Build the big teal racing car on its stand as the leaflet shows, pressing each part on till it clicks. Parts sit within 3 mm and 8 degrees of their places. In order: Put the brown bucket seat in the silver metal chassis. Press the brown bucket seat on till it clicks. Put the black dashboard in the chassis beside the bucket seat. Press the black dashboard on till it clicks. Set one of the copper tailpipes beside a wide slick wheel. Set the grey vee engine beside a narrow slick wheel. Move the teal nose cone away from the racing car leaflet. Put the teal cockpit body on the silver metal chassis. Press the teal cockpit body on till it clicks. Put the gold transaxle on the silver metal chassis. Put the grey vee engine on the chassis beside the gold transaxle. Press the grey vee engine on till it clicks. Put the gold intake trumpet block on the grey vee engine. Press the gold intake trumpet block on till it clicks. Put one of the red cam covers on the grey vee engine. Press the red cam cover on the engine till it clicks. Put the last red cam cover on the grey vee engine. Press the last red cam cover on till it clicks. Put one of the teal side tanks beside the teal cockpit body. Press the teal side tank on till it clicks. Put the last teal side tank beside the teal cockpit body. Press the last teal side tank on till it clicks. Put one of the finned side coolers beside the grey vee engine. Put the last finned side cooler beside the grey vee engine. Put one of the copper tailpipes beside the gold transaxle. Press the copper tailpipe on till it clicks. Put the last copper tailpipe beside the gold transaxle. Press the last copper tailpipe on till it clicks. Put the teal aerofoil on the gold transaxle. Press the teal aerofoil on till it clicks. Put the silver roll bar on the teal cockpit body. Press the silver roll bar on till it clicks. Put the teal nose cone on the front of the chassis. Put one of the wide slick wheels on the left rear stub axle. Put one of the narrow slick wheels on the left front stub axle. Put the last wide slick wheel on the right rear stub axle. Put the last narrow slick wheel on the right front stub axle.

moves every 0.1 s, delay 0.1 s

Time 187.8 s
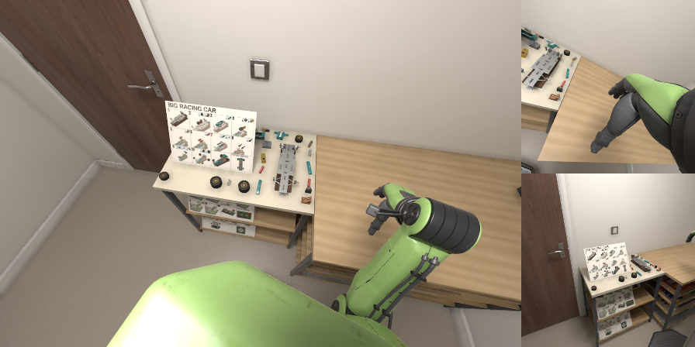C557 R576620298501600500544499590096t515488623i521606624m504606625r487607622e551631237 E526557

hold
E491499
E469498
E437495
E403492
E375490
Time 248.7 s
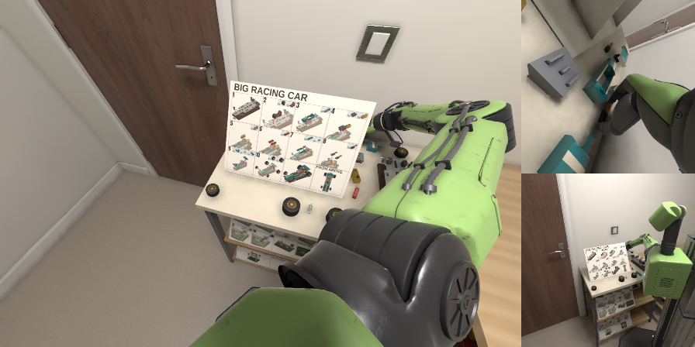C552 R592634403512587548403500525024t515520624i515575625m506543569r490540561e594556316 E462552

hold
R500495500m500500497r500501497e500496500
R500488500e500488500
R500480500e500481500
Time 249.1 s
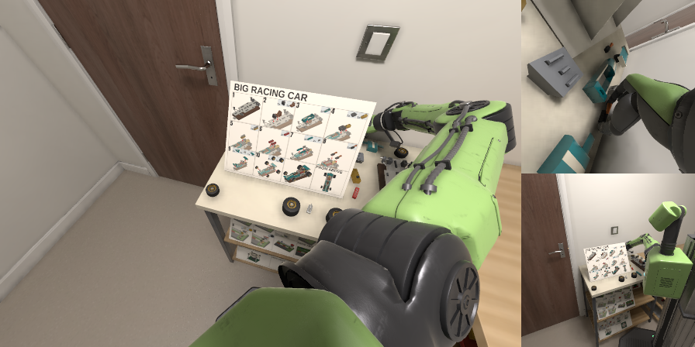C552 R593634403512587548403500525024t515520624i515575625m506544566r490541558e594555316 E462552

R499474499m500501498r500501499e499477501
R499471499e499475501
R499473499e500476501
R500476499m500501499r500501499e500477500
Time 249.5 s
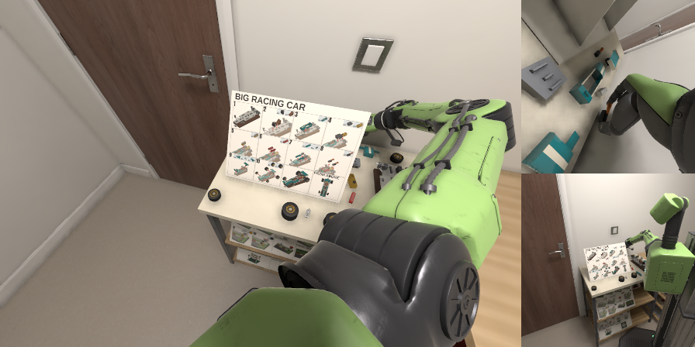C552 R593633403512587548403500524024t515520624i515575625m506544564r490542557e593554317 E462552

R499476498e500477500
R499478498e501478499
R499484499e501481498
R500493499e501490498
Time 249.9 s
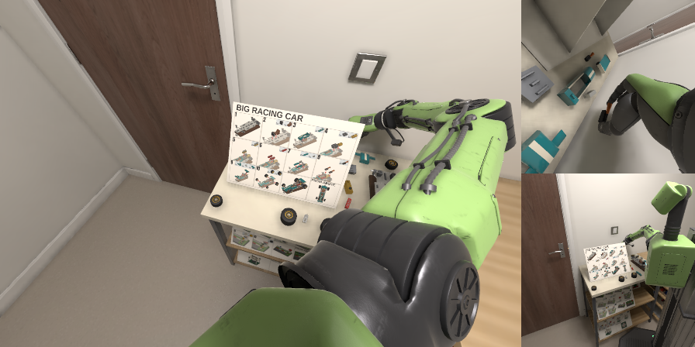C552 R592634403512587548403500524025t515520624i515575625m506545563r490543556e594555316 E462552

Re501498499
hold
R500499501
hold
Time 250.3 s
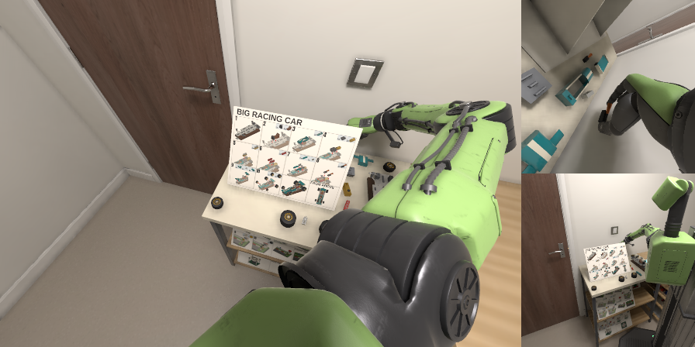C552 R592634402512587548403500525025t515521624i515575625m506545563r490543556e594556316 E462552

R498498500
R489494503501498501500
R478489507502496502500
R466482511503493503500
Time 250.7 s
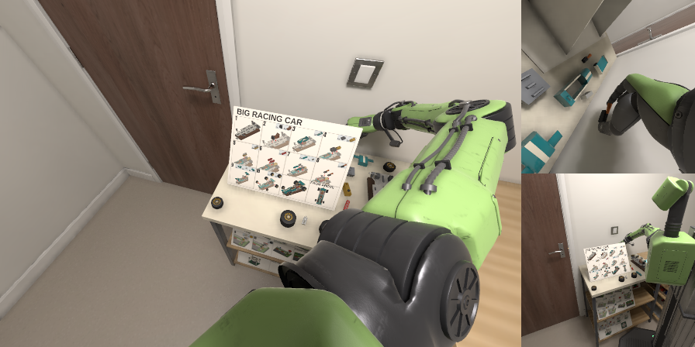C552 R590633404510586549403499523025t515520624i515575625m506545563r490543556e593555317 E462552

R456477512503491503500
R452474512503490504500
R452473510503490504500
R453472508503490504500
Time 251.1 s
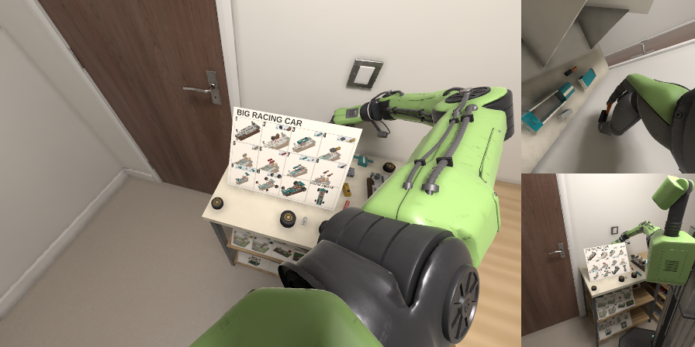C552 R572624409500584554401494510025t515521624i515575625m506545563r490543556e590549320 E462552

R454471505503490503500
R454470503503490503500
R454469500503489503500
R454469497503489503500
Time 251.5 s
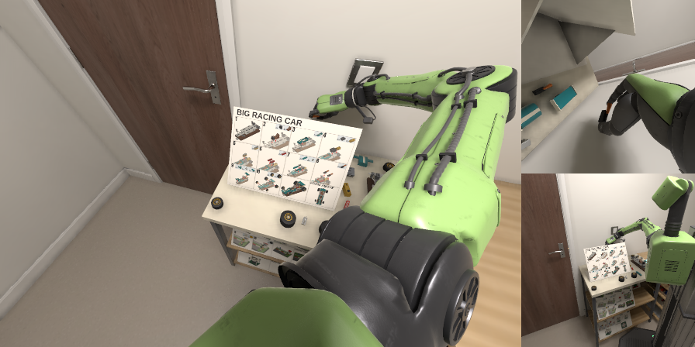C552 R552612411489582556401490496025t515521624i515575625m506545563r490543556e586542323 E462552

R454468495504489503500
R455468493504489502500
R456468489504489502500
R456468486504489501500
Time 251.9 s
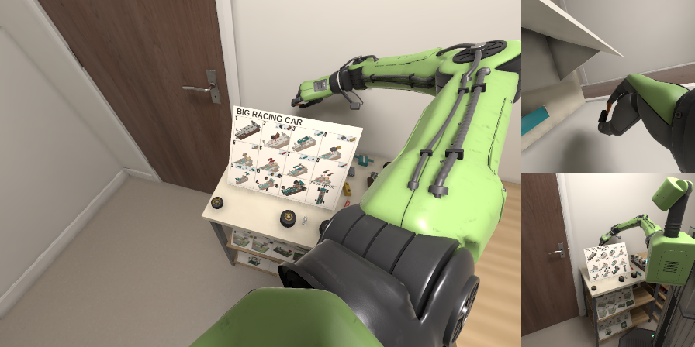C552 R532598409478579558403487480025t515521624i515575625m506545563r490543556e583533324 E462552

R457469484504489501500t503521495r500501500
R457471481505489501500
R457474477505490501500
R457480474506491500500
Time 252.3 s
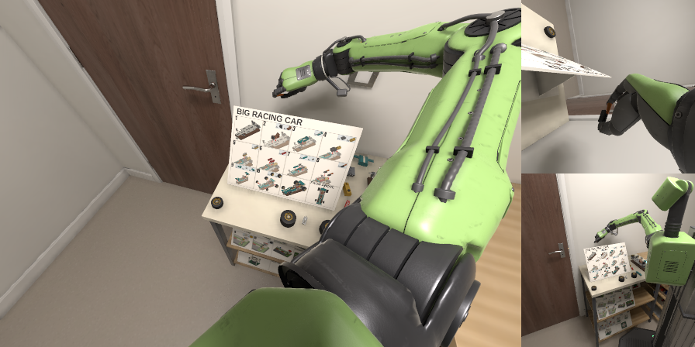C552 R514585402468575558407488464025t516521624i515575625m506545563r490543556e580525324 E462552

R457486471507492499500
R463495472508495499500
R470502475507498500500
R479506480506499501500
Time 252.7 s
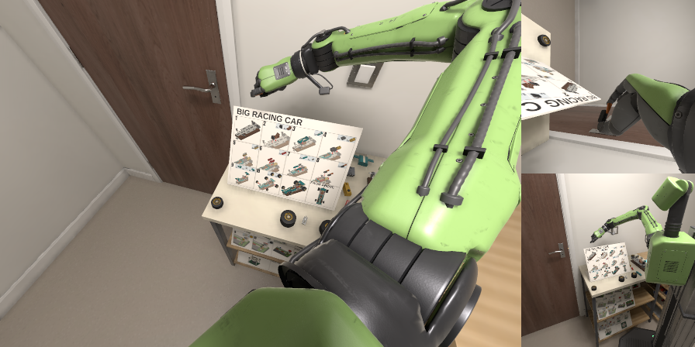C552 R497582391464569563411494455025t516521624i515575625m506545563r490543556e579521323 E462552

R486506485504499501500
R493502493
R497501497501500500500
hold
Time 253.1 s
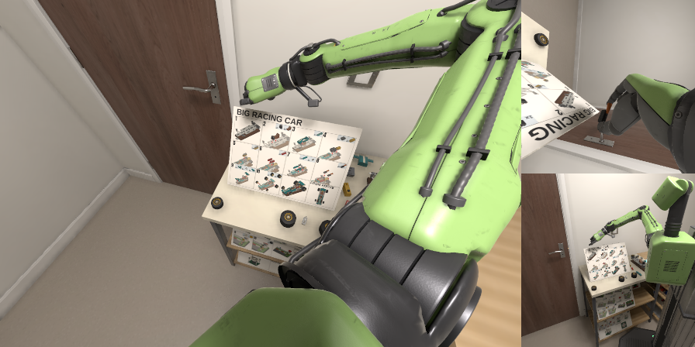C552 R492582386463566566411495454025t516521624i515575625m506545563r490543556e579520322 E462552

hold
hold
hold
B496500505
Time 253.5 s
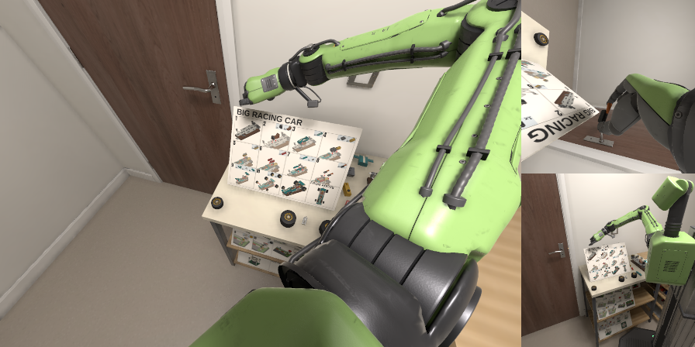C552 R492583385463565566411496454025t516521624i515575625m506545563r490543556e579521322 E462552

R500499500t500521495 B486500520
B473499538
B465498551
R500498496 B464498551
